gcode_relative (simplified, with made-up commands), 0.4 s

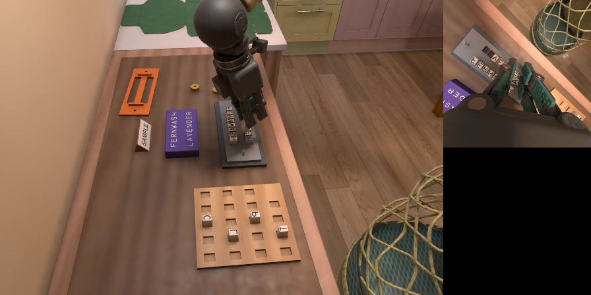R 657 26 95, -27 -20 -94, -64 76 2, 15. Camera 630 606 555, 11 -71 -70, -99 -16 1

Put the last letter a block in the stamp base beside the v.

G91 G1 X18.4 Y-58.6 Z0.5 A-0.2 B-0.4 C45.6 S10.1
